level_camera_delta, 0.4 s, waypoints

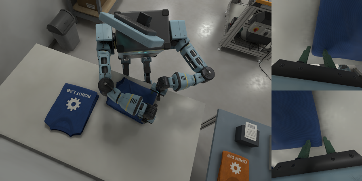R 97 1123 297, -12 99 5, 88 13 -46, 42. L 194 1124 496, -11 99 6, -90 -13 42, 42. Base. Camera 1159, 3 91 42, 100 -4 0

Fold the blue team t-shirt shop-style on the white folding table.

R500515500 L500514500
